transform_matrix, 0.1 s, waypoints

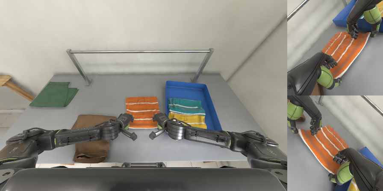R 338 -85 41, 4 3 -100, 94 34 5, 44, tips 15 17 125, 21 76 125, 4 76 125, -13 77 122, -27 79 109. L 334 91 41, 4 -1 -100, -94 35 -5, 43, tips 14 -18 124, 21 -76 126, 4 -76 126, -13 -77 122, -28 -78 109. Base. Head 0 52. Camera 97 0 654, 61 0 -79, 0 -100 0
right matrix: -0.342 0.939 0.042 0.338 0.940 0.340 0.030 -0.085 0.014 0.050 -0.999 0.041; gripper: 0.044; thumb: 0.015 0.017 0.125; index: 0.021 0.076 0.125; middle: 0.004 0.076 0.125; ring: -0.013 0.077 0.122; little: -0.027 0.079 0.109
left matrix: -0.346 -0.937 0.043 0.334 -0.938 0.346 -0.014 0.091 -0.002 -0.045 -0.999 0.041; gripper: 0.043; thumb: 0.014 -0.018 0.124; index: 0.021 -0.076 0.126; middle: 0.004 -0.076 0.126; ring: -0.013 -0.077 0.122; little: -0.028 -0.078 0.109
base: 0.000 0.000 0.000
head: 0.000 0.908

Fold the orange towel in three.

right matrix: -0.342 0.939 0.041 0.337 0.940 0.341 0.031 -0.085 0.015 0.049 -0.999 0.030; index: 0.021 0.076 0.126; middle: 0.004 0.075 0.125
left matrix: -0.345 -0.938 0.040 0.335 -0.939 0.345 -0.012 0.091 -0.002 -0.042 -0.999 0.030; thumb: 0.015 -0.018 0.124; index: 0.021 -0.075 0.126; little: -0.028 -0.079 0.109
